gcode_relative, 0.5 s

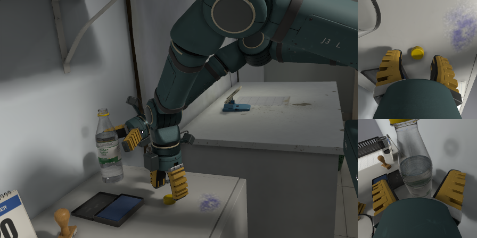R 796 2 112, 54 81 -23, 83 -56 0, 87. L 595 101 38, 4 -1 -100, -86 51 -4, 57. Camera 298 774 427, 34 -90 -28, -94 -33 -8

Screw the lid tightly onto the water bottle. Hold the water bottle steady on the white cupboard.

T1 G91 G1 X12.7 Y19.7 Z-14.0 A2.0 B-1.0 C-0.1 S87.0
T2 G91 G1 X1.1 Y0.5 Z-19.5 A1.0 B2.0 C2.5 S56.0
